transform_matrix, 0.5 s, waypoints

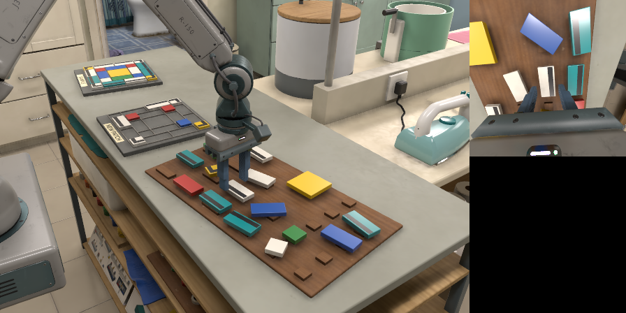R 532 -35 42, 0 0 -100, -98 -22 0, 43. Base. Camera 158 -732 561, 41 76 -51, 88 -48 0
matrix: 0.222 -0.975 -0.001 0.532 -0.975 -0.222 0.003 -0.035 -0.003 0.001 -1.000 0.042; gripper: 0.043
base: 0.000 0.000 0.000

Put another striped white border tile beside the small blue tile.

matrix: 0.222 -0.975 0.000 0.533 -0.975 -0.222 0.003 -0.036 -0.002 -0.001 -1.000 0.032
